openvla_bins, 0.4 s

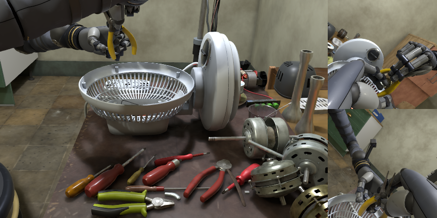R -102 -171 688, -12 62 77, -33 -76 56, 0, tips 17 46 123, 24 52 125, 8 50 123, -10 43 56, -22 42 51. L -121 -141 710, 26 50 -83, -96 20 -18, 17, tips 15 -31 124, 24 -63 125, 7 -62 125, -10 -40 66, -21 -39 59. Camera 396, 2 -89 -45

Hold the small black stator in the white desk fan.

128 128 128 128 128 128 0 128 128 128 128 128 128 128 128 128 128 128 128 128 128 128 129 131 124 130 126 127 47 128 128 128 128 128 128 128 127 128 128 128 128 128 128 128
